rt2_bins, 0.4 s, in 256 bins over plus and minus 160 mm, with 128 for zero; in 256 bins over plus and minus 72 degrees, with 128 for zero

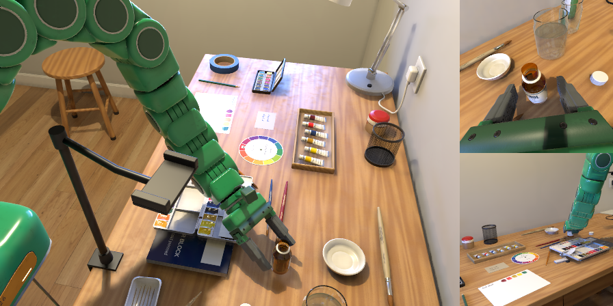R 664 220 45, 73 -46 -50, -53 -85 0, 70. Camera 650 -233 725, -14 73 -67, 98 20 1

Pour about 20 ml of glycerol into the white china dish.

0 144 118 116 128 128 128 87
